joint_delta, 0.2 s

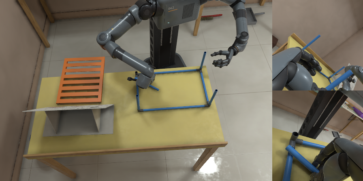R joints 19 73 -25 112 110 -102 -97, 388 -315 802, -6 -6 -100, -74 68 0, 10, tips 17 31 124, 25 59 126, 6 57 126, -13 40 67. L joints -12 57 -7 123 141 -39 3, 421 116 903, -24 -97 1, -97 24 -1, 39, tips 17 -19 123, 26 -75 125, 6 -75 125, -13 -40 66. Torso joints 568. Base. Camera 1136 -540 2051, -50 10 -86, 30 95 -6

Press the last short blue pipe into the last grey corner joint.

R500500500500500500500490t502518495i499491496m500495496r500500498 L500500500500500500500501t500500500i500500500m500500500r500500500 B500500500
